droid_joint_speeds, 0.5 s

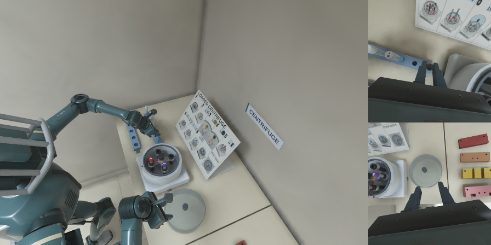R joints 103 71 -78 133 -97 90 62, 409 -263 250, 50 0 -87, -1 -100 0, 43. L joints 81 43 -85 96 -121 69 54, 594 194 106, 53 -4 -85, -6 -100 0, 16. Torso joints 346. Base. Camera 300 -518 1050, 37 55 -75, 85 -52 3

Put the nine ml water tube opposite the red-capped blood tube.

[0.00, 0.00, 0.00, 0.00, 0.00, 0.00, 0.00, 0.61, 0.04, 0.00, 0.02, 0.01, 0.04, 0.04, -0.02, 1.00, 0.000, 0.000, 0.000, 0.000]
